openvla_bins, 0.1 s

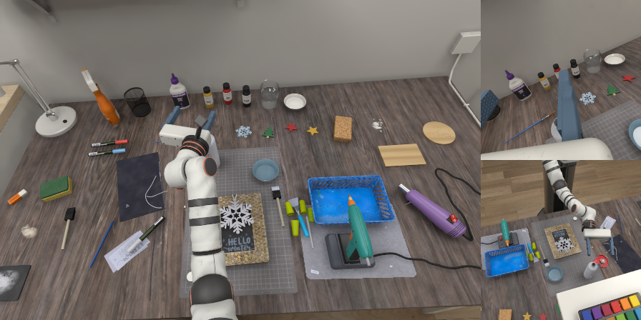R -84 -124 779, 25 -75 62, 97 17 -19, 96. Camera 847, -6 -56 -82

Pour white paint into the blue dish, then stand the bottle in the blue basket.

128 132 134 128 128 128 255
